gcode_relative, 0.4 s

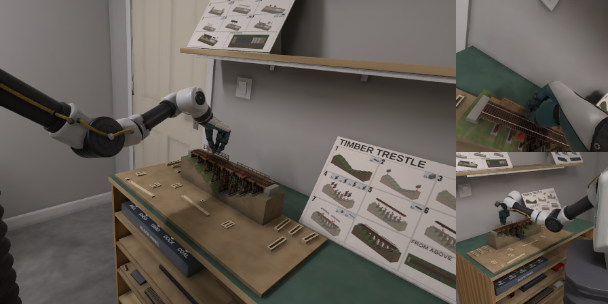R 623 -499 150, 8 -5 -100, 79 -60 9, 0, tips 15 41 125, 24 51 126, 7 54 126, -10 42 58, -22 41 52. Base. Camera -277 -765 462, 92 22 -32, 27 -96 9

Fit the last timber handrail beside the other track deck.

G91 G1 X0.1 Y-0.3 Z-2.0 A-0.7 B-0.1 C0.0 S0.0
